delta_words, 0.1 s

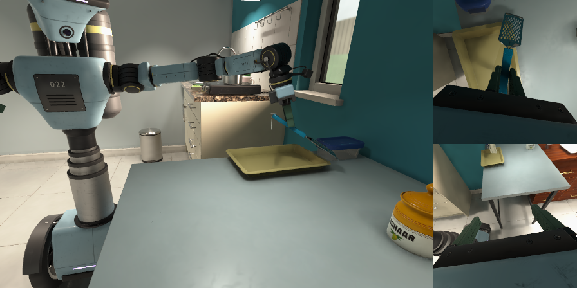R -536 99 484, 84 53 14, 23 -10 -97, 110. L 241 165 680, 32 95 -5, -15 0 -99, 18. Camera 328, 1 34 94, 100 -2 0

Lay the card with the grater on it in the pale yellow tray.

R right 0 L right 23 down 9 away 3 cw 7 tipright 1 close 18
